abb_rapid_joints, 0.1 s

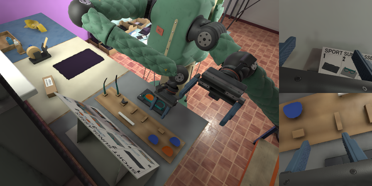R joints 105 -7 -104 113 68 -85 -60, 528 308 63, 53 2 -84, 5 -100 1, 62. L joints 6 69 27 139 42 -62 -138, 625 496 394, 100 2 -9, 2 -100 0, 110. Torso joints 462. Camera 922 553 719, -48 -45 -75, -73 69 5
T_ROB_R: MoveAbsJ [104.8,-7.1,-104.0,112.7,68.3,-85.3,-59.7], vmax, fine, tool0;
T_ROB_R: g_MoveTo 62.0;
T_ROB_L: MoveAbsJ [6.2,69.0,26.9,138.6,42.0,-62.3,-137.6], vmax, fine, tool0;
T_ROB_L: g_MoveTo 110.0;
Set_torso [462.3];

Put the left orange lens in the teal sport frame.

T_ROB_R: MoveAbsJ [104.7,-9.9,-104.2,105.7,68.1,-81.8,-65.7], vmax, fine, tool0;
T_ROB_L: MoveAbsJ [6.1,68.8,26.9,138.6,41.9,-62.3,-137.7], vmax, fine, tool0;
Set_torso [463.1];
